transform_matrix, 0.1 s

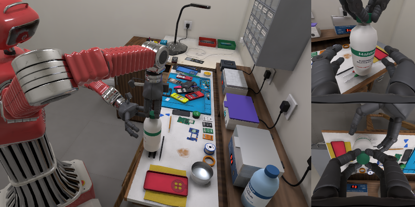R 484 -434 969, 3 -3 -100, 67 74 -1, 7, tips 19 -11 145, 18 12 145, -18 11 145, -18 -10 145. L 476 -401 885, 25 -96 -14, -97 -25 0, 101, tips 18 59 146, 18 -59 147, -18 -59 147, -18 58 146. Camera 139 -928 1446, 47 66 -58, 84 -54 6
right matrix: -0.744 0.668 0.030 0.484 0.667 0.744 -0.034 -0.434 -0.045 -0.006 -0.999 0.969; gripper: 0.007; thumb: 0.019 -0.011 0.145; index: 0.018 0.012 0.145; middle: -0.018 0.011 0.145; ring: -0.018 -0.010 0.145
left matrix: 0.034 -0.969 0.246 0.476 -0.132 -0.248 -0.960 -0.401 0.991 0.000 -0.137 0.885; gripper: 0.101; thumb: 0.018 0.059 0.146; index: 0.018 -0.059 0.147; middle: -0.018 -0.059 0.147; ring: -0.018 0.058 0.146

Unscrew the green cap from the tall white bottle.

right matrix: -0.744 0.668 0.030 0.483 0.667 0.744 -0.034 -0.433 -0.045 -0.006 -0.999 0.971; gripper: 0.000; thumb: 0.018 0.001 0.139; index: 0.018 -0.008 0.135; middle: -0.018 -0.008 0.135; ring: -0.018 0.008 0.135
left matrix: 0.035 -0.968 0.248 0.482 -0.132 -0.250 -0.959 -0.424 0.991 0.001 -0.137 0.883; gripper: 0.092; thumb: 0.018 0.052 0.146; index: 0.018 -0.053 0.147; middle: -0.018 -0.053 0.147; ring: -0.018 0.052 0.146
